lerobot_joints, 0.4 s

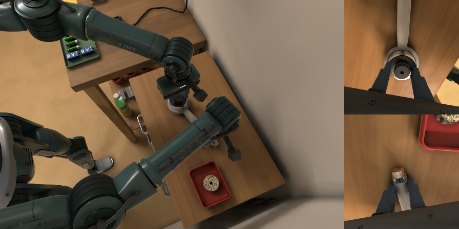R joints 62 8 -45 35 44 -87 -89, 621 -177 15, 0 2 -100, -96 -28 -1, 23. L joints 79 -12 -95 27 -92 79 134, 579 -28 55, -1 0 -100, -100 -8 1, 37. Torso joints 505. Base. Camera 472 -304 636, 11 37 -92, 92 -38 -5
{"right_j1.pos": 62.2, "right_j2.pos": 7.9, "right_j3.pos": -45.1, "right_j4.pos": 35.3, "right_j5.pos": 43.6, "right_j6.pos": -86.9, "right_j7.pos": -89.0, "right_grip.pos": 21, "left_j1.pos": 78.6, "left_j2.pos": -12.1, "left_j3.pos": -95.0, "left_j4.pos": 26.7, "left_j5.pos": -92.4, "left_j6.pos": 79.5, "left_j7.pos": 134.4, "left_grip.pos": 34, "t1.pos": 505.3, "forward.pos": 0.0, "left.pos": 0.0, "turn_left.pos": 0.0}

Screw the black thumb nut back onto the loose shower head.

{"right_j1.pos": 62.2, "right_j2.pos": 8.0, "right_j3.pos": -45.1, "right_j4.pos": 35.4, "right_j5.pos": 43.6, "right_j6.pos": -87.0, "right_j7.pos": -89.0, "right_grip.pos": 0, "left_j1.pos": 78.6, "left_j2.pos": -11.9, "left_j3.pos": -95.0, "left_j4.pos": 27.0, "left_j5.pos": -92.4, "left_j6.pos": 79.4, "left_j7.pos": 134.4, "left_grip.pos": 0, "t1.pos": 505.4, "forward.pos": 0.0, "left.pos": 0.0, "turn_left.pos": 0.0}
